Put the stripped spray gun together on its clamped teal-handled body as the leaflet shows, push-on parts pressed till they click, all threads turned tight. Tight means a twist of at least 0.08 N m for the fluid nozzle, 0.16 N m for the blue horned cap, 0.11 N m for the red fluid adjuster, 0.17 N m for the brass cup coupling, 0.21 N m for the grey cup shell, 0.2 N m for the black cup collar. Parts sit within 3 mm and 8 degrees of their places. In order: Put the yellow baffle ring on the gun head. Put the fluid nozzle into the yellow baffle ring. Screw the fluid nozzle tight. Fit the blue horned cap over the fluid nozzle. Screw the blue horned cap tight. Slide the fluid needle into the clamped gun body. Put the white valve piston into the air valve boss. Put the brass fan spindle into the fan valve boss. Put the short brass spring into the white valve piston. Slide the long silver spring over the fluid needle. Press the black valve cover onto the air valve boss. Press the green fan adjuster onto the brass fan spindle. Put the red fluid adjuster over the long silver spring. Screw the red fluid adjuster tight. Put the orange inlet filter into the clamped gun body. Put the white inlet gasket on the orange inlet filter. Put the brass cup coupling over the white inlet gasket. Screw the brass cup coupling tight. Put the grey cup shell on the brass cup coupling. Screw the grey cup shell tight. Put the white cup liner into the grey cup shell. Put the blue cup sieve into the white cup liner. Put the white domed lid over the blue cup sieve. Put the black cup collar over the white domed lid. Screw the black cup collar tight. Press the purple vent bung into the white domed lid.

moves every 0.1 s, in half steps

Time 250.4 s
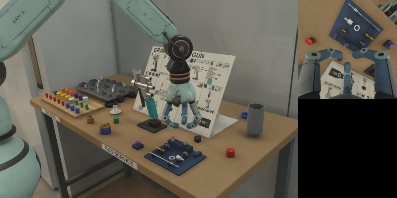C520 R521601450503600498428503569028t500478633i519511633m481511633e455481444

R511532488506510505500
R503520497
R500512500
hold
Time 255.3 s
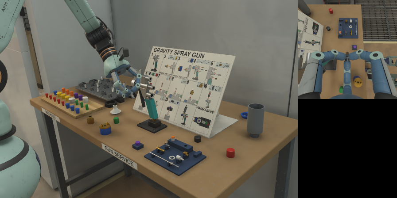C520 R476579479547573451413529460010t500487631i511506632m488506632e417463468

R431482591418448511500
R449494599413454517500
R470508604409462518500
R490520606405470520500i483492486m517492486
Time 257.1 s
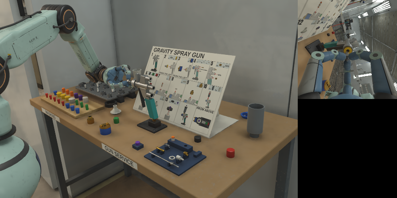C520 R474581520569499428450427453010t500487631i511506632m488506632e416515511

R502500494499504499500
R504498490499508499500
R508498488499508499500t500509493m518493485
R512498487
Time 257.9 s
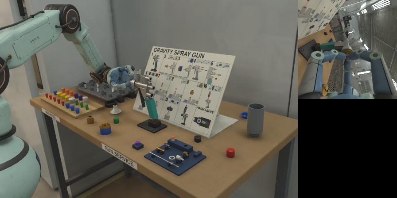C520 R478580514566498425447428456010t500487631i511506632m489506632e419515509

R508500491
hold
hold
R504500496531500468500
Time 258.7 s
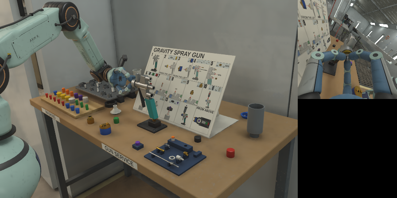C520 R478580514566502425425503434010t500487631i511506632m489507632e420513508

R504500496577500419500
R504502496577500419500
R504502496574500419500
R504502496574500419500
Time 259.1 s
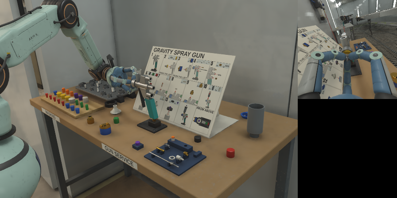C520 R478581514568505427451576458010t500487631i511506632m489506632e419510508

R504502496576500417500
R504500496574500419500
R504500496574500419500
R504500496574500419500t500509495i482492485
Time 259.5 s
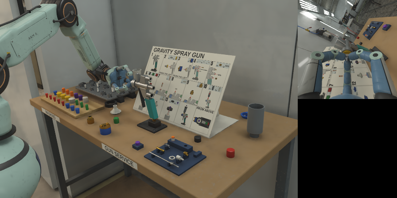C520 R478581514571504430506599512010t500487631i511506632m489506632e418509508

R504500496576500417500
R504500496574498419500
R504500496574498419500
R504500496574500419500
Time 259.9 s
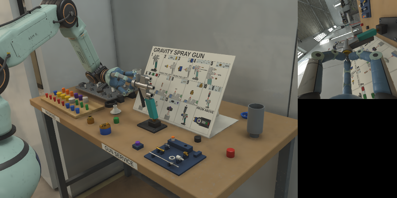C520 R478581514573500432556558560010t500487631i511506632m489506632e418510508

R504500496574500419500
R504500496574500419500
R504500496574500419500
R504500496574498419500
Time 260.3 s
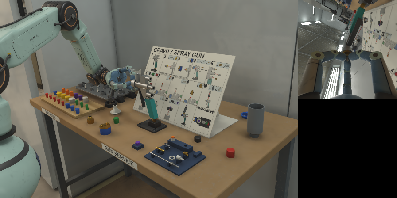C520 R478581514572496430567479571010t500487631i511506632m489506632e419512509

R504500496576498417500
R504500496574500419500
R504500496574500419500
R504500496576500417500
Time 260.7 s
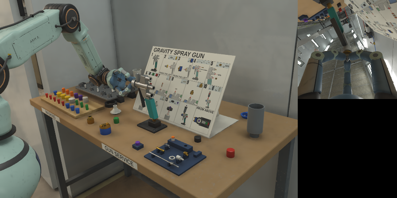C520 R478580514569495428533414539010t500487631i511506632m489506632e419514509

R504500496574500419500t500507496i486494489m514495489
R504500496576498417500t500502499i495498497m505498497
R504500496565498429500t500499500i501500500m499500500
R504500496512500489500t500496500i503502500m497501500
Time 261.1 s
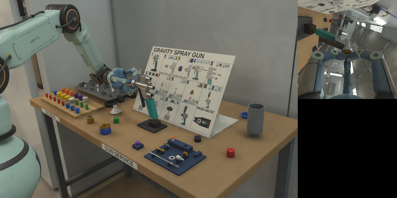C520 R478580514567496426485402492011t500486631i512506632m488507632e420515509

R503500497455500554500t500494500i504503500m495503500
R501500499430500582500t500493501i507504501m494504501
R499500499426500587500t500496501i505503501
R499500501425500588500
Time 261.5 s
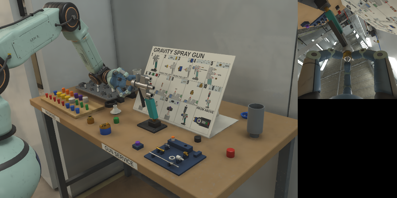C520 R479580514569498428541419541025t500479632i518510633m482510632e420513509

R499500501426502587500
R499500501423502587500
R500500500423502587500
R500500500423502584500
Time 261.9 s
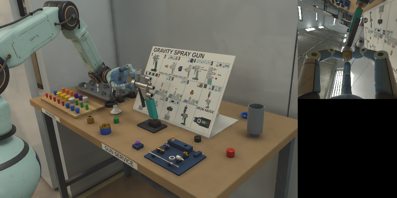C520 R478580514569500428572492569026t500479632i518510633m482511632e419512508

R500500500423500584500
R500500500423500584500
R500500500422500586500i499500500
R500500500423500584500
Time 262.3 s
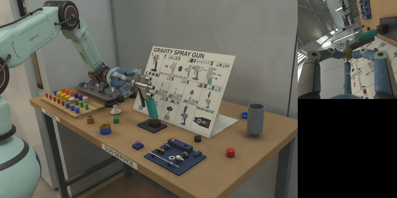C520 R478581514569500428550572548026t500479632i518510633m482511632e419512508

R500500500423502584500
R500500500422502583500
R500500500420500584500
R500500500422500586500
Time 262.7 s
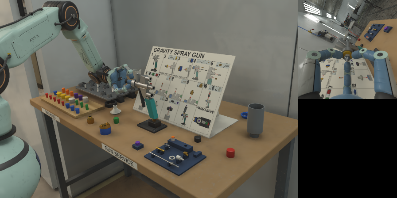C520 R478580514569500428493599493025t500479632i517510633m482511632e419512508

R500500500422500586500
R500500500423500584500
R500500500422500586500
R500500500423500584500
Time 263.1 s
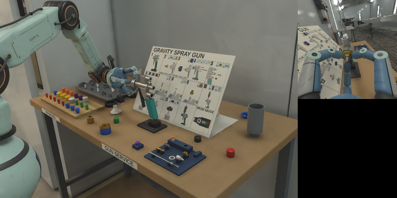C520 R478580514569500428441557443025t500479632i517510633m482511632e419512508

R500500500423500584500t500506500i496497500m505497500
R500500500422500586500t500510500m509495500
R500500500427500580500t500504500i495497500m504498500
R500500500453500550500t500501500i495497500m504497500
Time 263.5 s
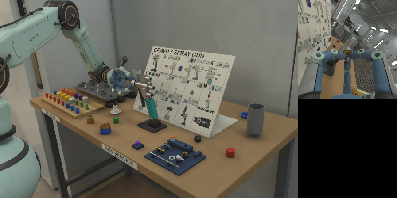C520 R478580514569500428429480432014t500485633i513508633m487508633e419512508

R500500500484500515500t500501499i497498498m503498498
Rt500506496i492495493m510494493
Rt500509494i489494490m513493490
R500500500505500494500
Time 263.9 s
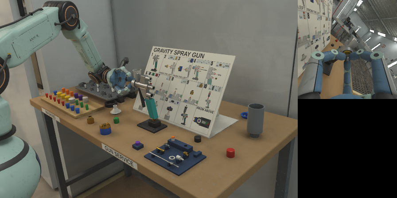C520 R478580514569499428430477433010t500487631i511507632m488506632e419512508

R500500500533500465500i490494492
R499500501562500432500
R499500501574500419500i489493492
R499502501578500414500t500509494i488492490m514493489
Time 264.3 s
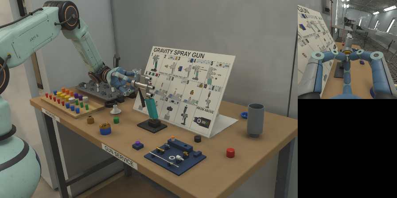C520 R478580514569500428435543437010t500487631i511507632m488506632e419512508

R499502501577500416500t500510493i486491489m516492488
R500502500577500416500t500511492i486491488m517492486
R500502500577500416500
R499500501577500416500
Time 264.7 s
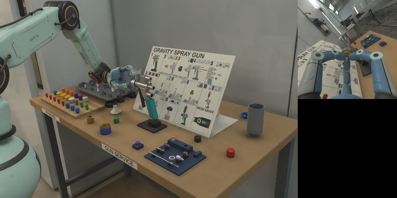C520 R479581514569500428481597482010t500487631i511507631m488505632e419512508

R499500501577500416500
R499500501578500414500
R499500501578498414500
R499500501577498416500
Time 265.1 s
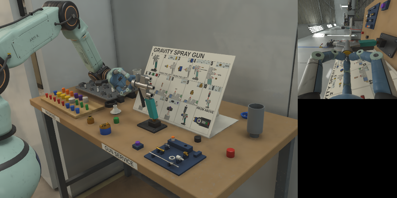C520 R479581514570500428541582539010t500487631i511507631m488505632e419512508

R499500501577500416500
R499500501578500414500
R499500501577500416500
R499500501576500417500i487490489m518494486
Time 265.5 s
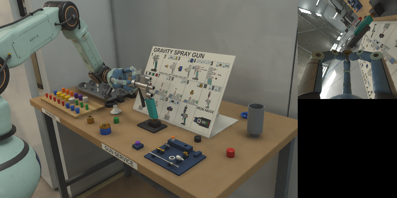C520 R479581514569499428572509569010t500487631i511507631m488505632e419512508

R499500501577498416500
R499500501578498414500
R499500501580498416500
R499500501577500416500
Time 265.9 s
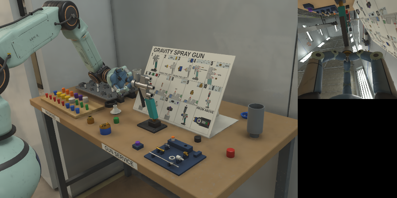C520 R479580514569500428551430549010t500487631i511507632m488506632e419512508

R499500501577500416500
R499500501577500416500t500508494i490492492m514495490
R499500501578498414500t500503498i496497498m505498497
R499500501568498426500t500499500i501500500m499500500
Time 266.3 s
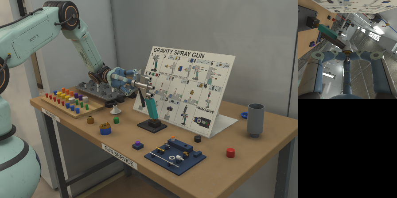C520 R479580514569500428496400496010t500487632i511507632m488506632e419512508

R500500500512500487500t500497500i503502500m497501500
R500500500453502550500t500495500i504503500m496502500
R500502500427502580500t500493500i506503500m495504500
R500500500423500584500t500495500i504502500
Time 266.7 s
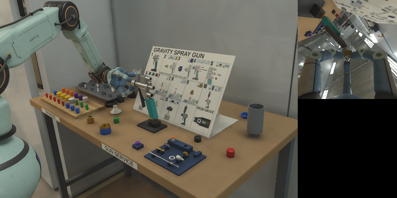C520 R478581514569500428529408528022t500480632i516510632m484509632e419512508

R500500500423500584500t500498501
R500500500422500586500i501500500m499501500
R500500500422500586500
R500500500422502586500
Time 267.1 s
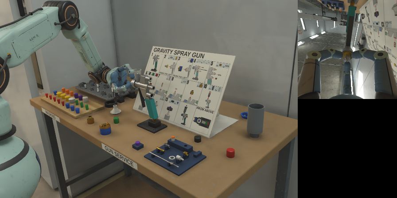C520 R478580514569500428569472567025t500480633i518510632m482510633e419512508

R500500500422502586500
R500500500423500584500
R500500500423500584500
R500500500422500586500
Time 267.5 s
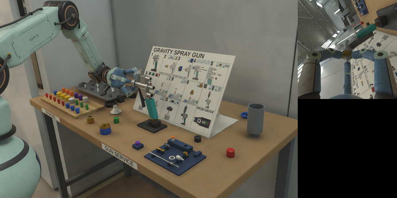C520 R478581514569500428560556557025t500480633i518510632m482510632e419512508

R500500500422500583500
R500500500422500583500
R500500500422502586500
R500500500422502586500
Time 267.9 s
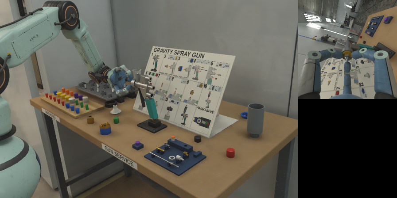C520 R478580514569500428508599507025t500480633i518510632m482510632e419512508

R500500500422500586500
R500500500422500586500
R500500500423500584500
R500502500423500584500
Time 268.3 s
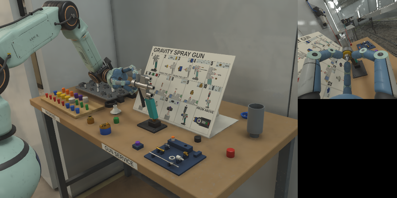C520 R478581514569500428450572452025t500480633i518510632m482510632e419512508

R500500500424500583500
R500500500420500584500t500505500i496498501m504498500
R500500500422500586500
R500500500428500578500t500505500i496498500m504498500
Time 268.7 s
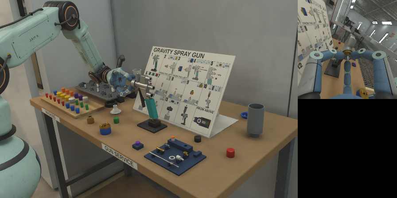C520 R479581514569500428428494431018t500484633i515508633m485509633e419512508

R500500500455500548500t500504500i495497500m504497500
R500500500484500518500t500504500i495497500m504497500
Rt500499500i499500500m501500500
Rt500503497i495497495m505498496
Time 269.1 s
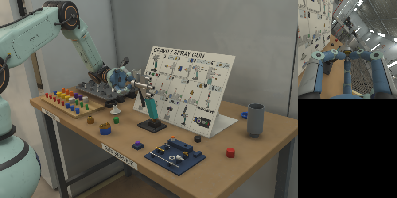C520 R478580514569500428430474433013t500485633i513507634m487507633e419512508

R501500499505500494500t500507494i490494491m509495492
R501500499532500464500t500509494i488493490m511493491
R500500500562500432500
R500502500576500417500m511494492
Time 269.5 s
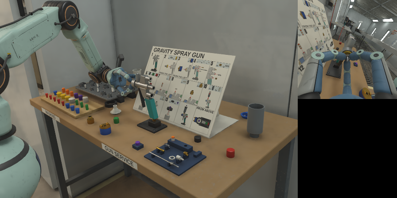C520 R479580514569500428429520432010t500487632i511507632m488506631e419512508

R500502500578500414500t500509494i488491490m513494491
R500502500578500414500t500510493i487490488m515493489
R500502500577500416500t500511492i486490487m515493488
R500502500578500414500
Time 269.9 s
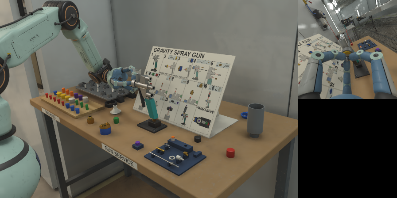C520 R479580513569500428466588467010t500487631i510507632m488505631e419512508

R500502500577500416500
R499502501578500414500
R499502501577500416500
R500500500577500416500
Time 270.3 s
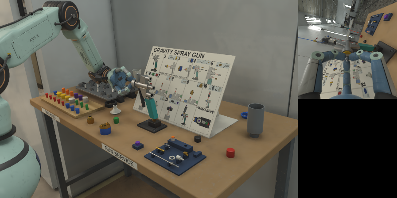C520 R479581513569500428527593526010t500487632i510507631m488505631e419512508

R500500500577500416500
R500500500577500416500i487489488
R500500500578500414500
R499500501577498416500
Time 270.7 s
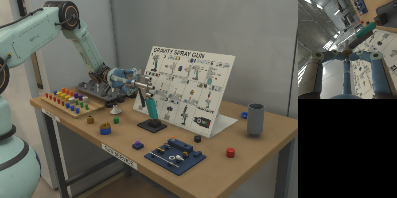C520 R479581514569500428569531565010t500487632i510507631m488505631e419512508

R500500500578498414500m516494488
R500500500578500414500
R499500501578500414500
R500500500577498416500
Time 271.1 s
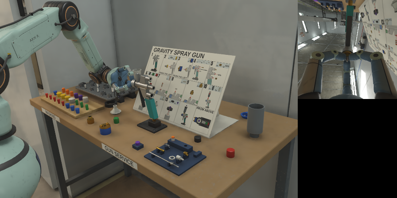C520 R479581514569499428561448559010t500487631i510507632m488505631e419512508

R500500500578498414500i488488487m516495488
R500500500580500416500
R500500500578500417500t500508494i490491491m513496491
R500502500578498414500t500503498i496496497m505498497
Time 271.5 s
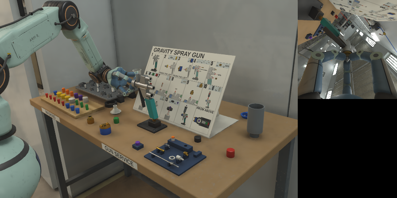C520 R479580514569500428510401510010t500487631i510507632m488506631e419512508

R499502501565498427500t500499500i501500500m499500500
R500500500512500487500t500496500i503502500m497501500
R500500500458500548500t500494500i504503500m495502500
R500500500431500575500t500494500i506503500m495503500
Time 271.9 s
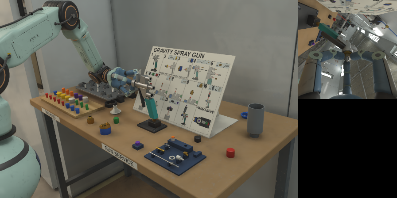C520 R479581514569500428513402513018t500482631i514509632m485507631e419512508

R500500500424500583500t500496501m497503501
R500500500426502581500i503501501
R500500500426502581500
R500500500426500581500
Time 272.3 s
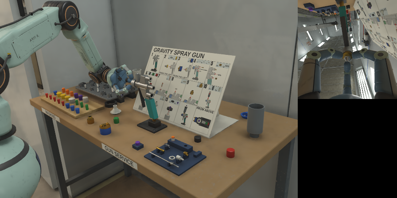C520 R479581514569500428562448559025t500479632i518511633m483510632e419512508

R500500500424500583500m500501500
R500500500426500581500i500499500
R500500500427500580500
R500500500426500581500
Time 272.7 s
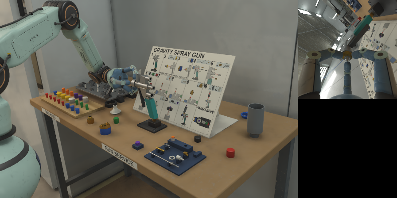C520 R479580514569500428569528567025t500479632i518510633m483510632e419511508

R500500500426500581500
R500500500423500581500
R500500500424500580500
R500500500427502580500
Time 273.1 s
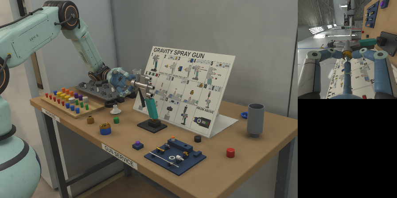C520 R479580514569500428531590530025t500479632i518510633m483510632e419512508

R500500500426502581500
R500500500424500583500
R500500500426500581500t500505500i495498500m504497500
R500500500427500580500
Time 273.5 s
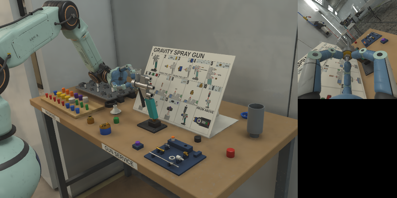C520 R479580514569500428472592473021t500482633i516509633m484509632e419512508

R500502500430500577500t500505500i495497500
R500500500456500547500t500504500i495497500m504498500
Rt500504500m504498500
Rt500501499i497498498m502499499
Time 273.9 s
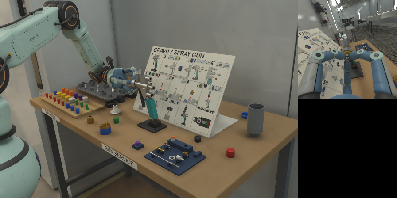C520 R479580514569500428449571451013t500486633i512507634m488507633e419512508

R500500500500500500500t500504496i492495493m507496494
Rt500507493i488493489m511493490
hold
R500500500505500494500t500507496i489493492m510495493
